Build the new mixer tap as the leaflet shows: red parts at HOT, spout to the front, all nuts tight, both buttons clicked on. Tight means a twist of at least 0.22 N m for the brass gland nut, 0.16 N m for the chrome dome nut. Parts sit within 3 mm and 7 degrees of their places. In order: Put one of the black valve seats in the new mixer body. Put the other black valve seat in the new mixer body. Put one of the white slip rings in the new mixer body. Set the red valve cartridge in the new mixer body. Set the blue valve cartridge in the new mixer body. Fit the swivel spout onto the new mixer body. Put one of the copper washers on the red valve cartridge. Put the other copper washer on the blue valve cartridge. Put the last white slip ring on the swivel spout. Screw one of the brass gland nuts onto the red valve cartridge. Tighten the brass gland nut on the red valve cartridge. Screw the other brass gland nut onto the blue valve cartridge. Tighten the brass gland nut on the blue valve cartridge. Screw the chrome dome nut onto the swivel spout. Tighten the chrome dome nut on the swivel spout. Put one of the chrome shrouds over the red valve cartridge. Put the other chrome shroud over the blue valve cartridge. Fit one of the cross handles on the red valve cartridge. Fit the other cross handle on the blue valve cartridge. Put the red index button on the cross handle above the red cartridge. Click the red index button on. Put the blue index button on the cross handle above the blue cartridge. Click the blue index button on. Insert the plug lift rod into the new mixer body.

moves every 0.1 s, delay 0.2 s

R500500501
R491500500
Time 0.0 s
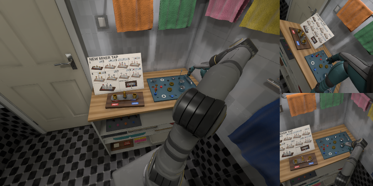C543 R573584366500600500454500589081t513490603i518589604m503590605e534548288

R478500498
R459499496
R444500495
R434499494
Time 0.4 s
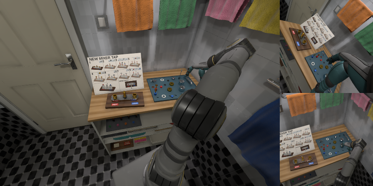C543 R569584366500600500454500589081t513490603i518589604m503590605e533547287

R430500494
R430500493
R432500493
R441500494
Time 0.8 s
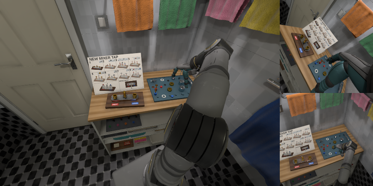C543 R546584363500600500455500589081t513490603i518589604m503590605e526546272

R454500496
R472500498
R486500500
hold
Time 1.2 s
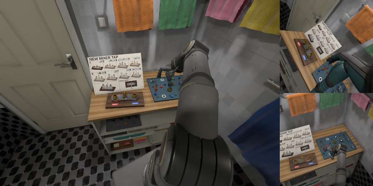C543 R531584361500600500455500589081t513490603i518589604m503590605e523546266

R499500501
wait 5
R500500502
hold
hold
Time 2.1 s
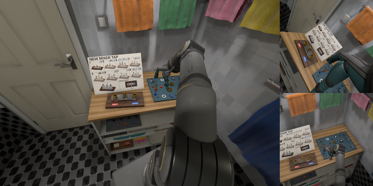C543 R529584361500600500454500589081t513490603i518589604m503590605e523547265

hold
hold
B502497498
B507489492
B515477483
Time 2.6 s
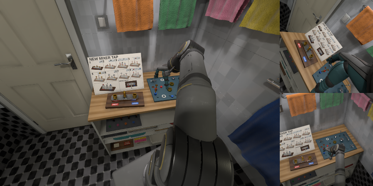C543 R529584362500600500454500589081t513490603i518589604m503590605e523546265

B522464475
B528454468
B531447463
B534444460
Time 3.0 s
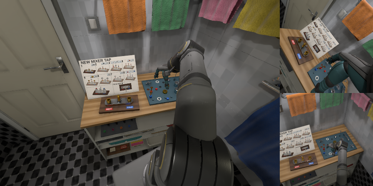C543 R529584362500600500454500589081t513490603i518589604m503590605e523546266

B535442459
B534443460
B532447463
B528454467
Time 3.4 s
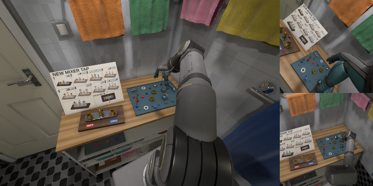C543 R529584361500600500454500589081t513490603i518589604m503590605e523546265

B522463474
B515474482
B508487491
hold
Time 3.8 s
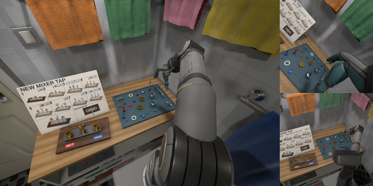C543 R529584361500600500454500589081t513490603i518589604m503590605e522547264

hold
hold
hold
hold
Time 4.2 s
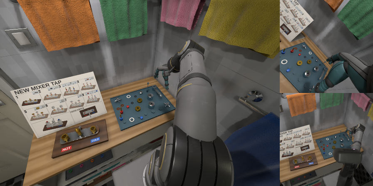C543 R529584362500600500454500589081t513490603i518589604m503590605e523546265

R500503501e500503500
R500511501e500511500
R500519501e500519500
R500524501e500525500
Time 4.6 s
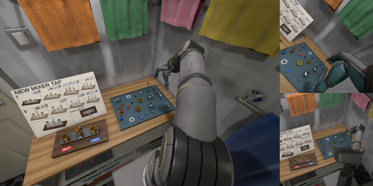C543 R529584362500600500454500589081t513490603i518589604m503590605e523546265

R500523501e500524500
R500515501e500517500
hold
R500502501
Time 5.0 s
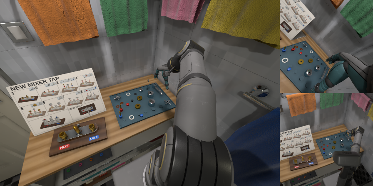C543 R529584362500600500454500589081t513490603i518589604m503590605e523546265

hold
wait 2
Ri499500500m500489500
Ri497500500m500467492
Ri496500500m501452473
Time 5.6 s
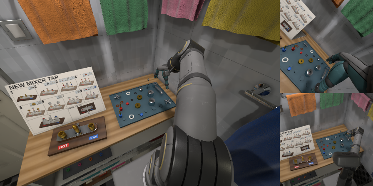C543 R529584362500600500454500589081t513490603i518589604m503587605e523546265

Ri496500500m502461461
Rm502480466
hold
hold
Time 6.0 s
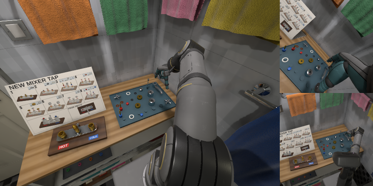C543 R529584362500600500454500589062t513490603i514588604m505539574e523546265

hold
R491511506500501500500t500504501i500495501
R481524512500502500500t500508500i500490497
R469540520500503500500t500511496i500488491
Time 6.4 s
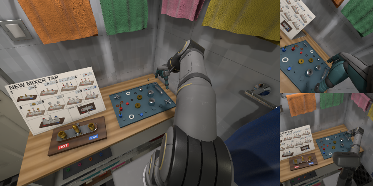C543 R529584362500600500454500589060t513490603i513587604m505536563e523546265

R460551525500504500500t500513490i500491488
R455558528500504500500t500512487i500491488
R452561529500505500500t500511490i500490494
R452561529500505500500t501511494i501490497
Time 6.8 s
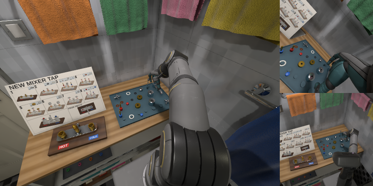C543 R517599369500600500458501591035t513506596i513571594m505536563e523546269

R452561530501505500500t500506499i500498499
R452561530501505500500t501512497i502489496m500500498
R452561530501505501500t500503500i500498500m499500500
R455559529501504501500
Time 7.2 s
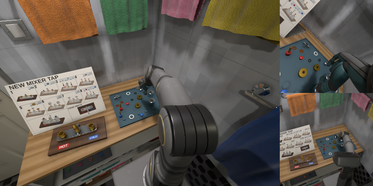C543 R504616377501600499463501593022t514515591i514563591m505536563e524546277

R459555528501504501500t500498500i500500501
R469548525t500499500i500501500
R478541523i500501500m501500500
R489531518
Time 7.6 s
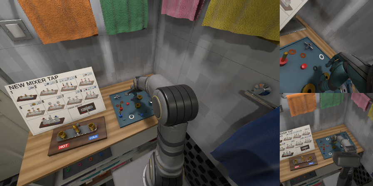C543 R489636386500600499468501595017t514518590i514559591m505536562e521550298

R497522514
R501512508500501500500
hold
hold
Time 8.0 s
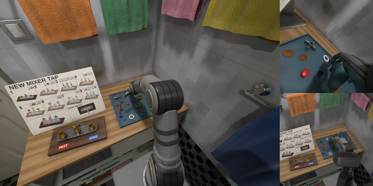C543 R486645391500600500468500595018t514518590i514561591m506536563e519554306

hold
R502507502
R503514503
R503519504
R502519502
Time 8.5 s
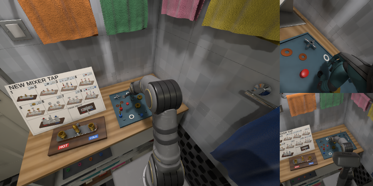C543 R486645392500600500469500595018t514518590i514561591m506536563e519554307

R501513501
hold
hold
hold
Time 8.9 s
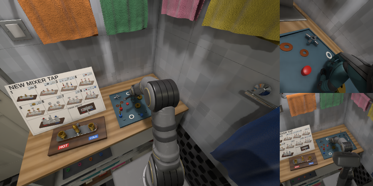C543 R487651392500600500469500595018t514518590i514561591m506536563e518556310

hold
R500501500
R500503500
R500506500
R501507501
R501507501500501500500
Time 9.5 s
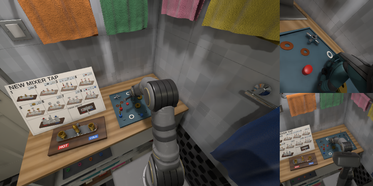C543 R487652392500600500469500595018t514518590i514561591m506536563e518557311

R500499500500500500500i500501501
R500499500
Rt500499501i499501502
hold
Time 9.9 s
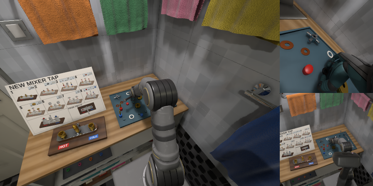C543 R487653393500600500469500595017t514518590i514560590m506536563e517557311

hold
hold
R501500501500501500500t501505500i501495500
hold
Ri501495500
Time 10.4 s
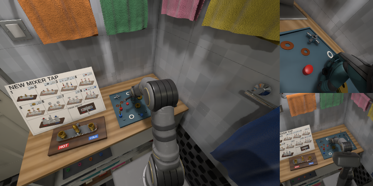C543 R487652392500600500469500595017t514518591i514560592m506536563e518557310

Rt500503500i500495500
Ri500495500
Rt500502500i500495500
Rt500499500i500499500
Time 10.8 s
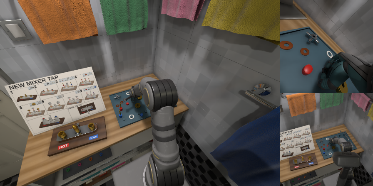C543 R487652393500600500470500595009t514523591i515554591m506536562e518557310

R501501500t500501499i500499499m500500499
Rt500503498i500498498m500500497
hold
Rt501503499i501496499m500500497
Rm500500497
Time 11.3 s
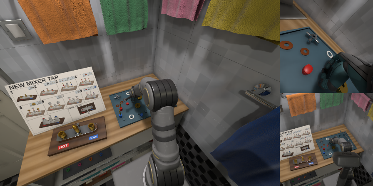C543 R487652392500600500469500595008t514524590i515552591m506536561e518557310

Rt500502499
Rm500500497
hold
hold
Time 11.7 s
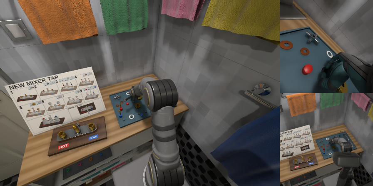C543 R487652393500600500469500595008t515524590i515552592m506536558e518556310

Rm500501498
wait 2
R500498501
R500493501500499500500
R500479501500497500500
R498464499500494500500
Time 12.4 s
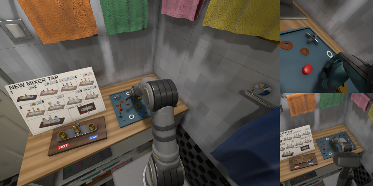C543 R487652392500600500469500595008t515524590i515552592m506538554e518556310

R487451488500490500500
R473448475500487500500
R456457461500484500500
R445469452500483500500
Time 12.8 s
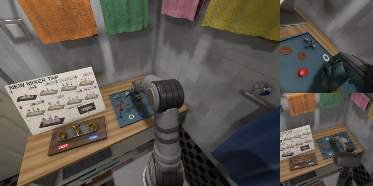C543 R485641391500600500463500593008t515524590i515552592m506538554e522552304

R438480446499483500500
R436486444499483500500
R435488443499483500500
R436489443500482500500
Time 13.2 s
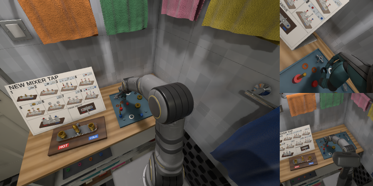C543 R469631376500600501447499585008t515524590i515552592m506538554e520548293

R435489443500482500500
R436489443500483501500
R435489443499483501500
R435489443499483501500
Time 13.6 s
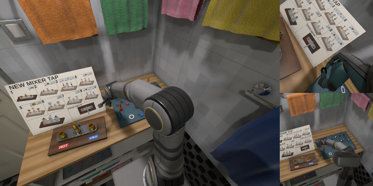C543 R448627357500600501431500572008t515524590i515552592m506538554e517548288

R435489443499482500500
R436489443500482500500
R436489443500483500500
R436492445500483501500
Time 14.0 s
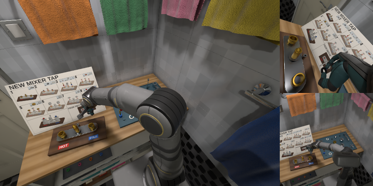C543 R427624339500600500419500558008t515524590i515552592m506538554e513548289

R440502449500484501500
R447514458499485501500
R463527475499487500500
R477535491500490500500
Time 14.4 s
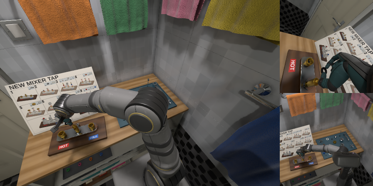C543 R409622323500600501410500544008t515524590i515552592m506538554e506551292

R488532504
R493524508
R496513507
hold
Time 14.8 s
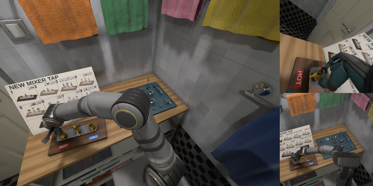C543 R399631317501600500405500533008t515524590i515552592m506538554e497556297

hold
hold
Rt500502499i500495497
hold
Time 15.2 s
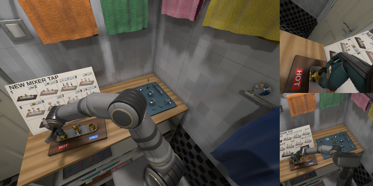C543 R398635318500600500405500532008t515524590i515552592m506538554e495558299

R501499501
R501498501
hold
hold
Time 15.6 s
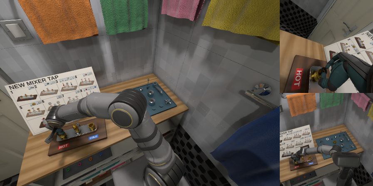C543 R398635318500600500405500532008t515524591i515552591m506538554e495558299

hold
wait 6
R502503503
R503507505
R503510505
